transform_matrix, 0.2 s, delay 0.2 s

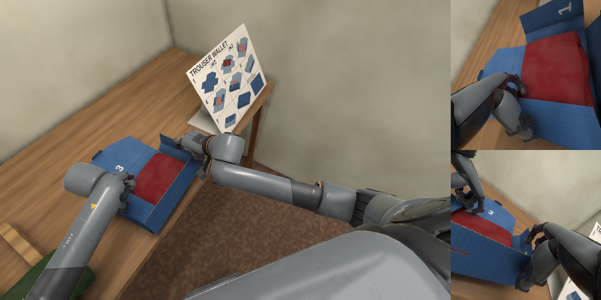R 548 -52 93, 25 14 -96, 83 47 28, 29, tips 17 15 108, 27 77 109, 6 44 75, -13 40 66. L 493 177 30, -28 3 -96, -95 11 28, 29, tips 18 -15 108, 27 -77 109, 6 -43 75, -13 -41 67. Base. Camera 117 -25 689, 55 -20 -81, -34 -94 0
right matrix: -0.494 0.833 0.248 0.548 0.869 0.475 0.137 -0.052 -0.003 0.283 -0.959 0.093; gripper: 0.029; thumb: 0.017 0.015 0.108; index: 0.027 0.077 0.109; middle: 0.006 0.044 0.075; ring: -0.013 0.040 0.066
left matrix: -0.113 -0.955 -0.276 0.493 -0.994 0.109 0.031 0.177 0.001 0.277 -0.961 0.030; gripper: 0.029; thumb: 0.018 -0.015 0.108; index: 0.027 -0.077 0.109; middle: 0.006 -0.043 0.075; ring: -0.013 -0.041 0.067
base: 0.000 0.000 0.000

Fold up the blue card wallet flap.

right matrix: -0.389 0.886 0.251 0.554 0.920 0.358 0.160 -0.055 0.052 0.293 -0.955 0.092; gripper: 0.051; thumb: 0.018 -0.004 0.123; index: 0.028 0.092 0.125
left matrix: -0.111 -0.948 -0.299 0.491 -0.994 0.105 0.036 0.177 -0.002 0.301 -0.954 0.023; gripper: 0.031; index: 0.027 -0.082 0.112
